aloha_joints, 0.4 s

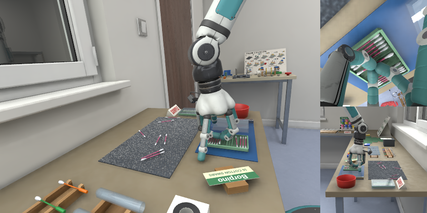R joints -31 33 116 -2 41 -156, 424 213 13, -14 -11 -98, -98 -13 16, 1, tips 0 -7 132, 107 -35 135, 7 6 134, -6 6 133, -107 -35 134. Torso joints 588. Base. Camera 300 669 246, 57 -78 -25, -82 -57 -11
[-0.539, 0.572, 2.029, -0.029, 0.721, -2.722, 0.00, 0.000, -0.007, 0.132, 0.107, -0.035, 0.135, 0.007, 0.006, 0.134, -0.006, 0.006, 0.133, -0.107, -0.035, 0.134, 0.588, 0.000, 0.000, 0.000]

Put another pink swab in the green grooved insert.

[-0.539, 0.572, 2.029, -0.029, 0.721, -2.722, 0.06, 0.000, -0.014, 0.132, 0.112, -0.036, 0.130, 0.009, 0.012, 0.133, -0.008, 0.011, 0.132, -0.111, -0.036, 0.131, 0.588, 0.000, 0.000, 0.000]
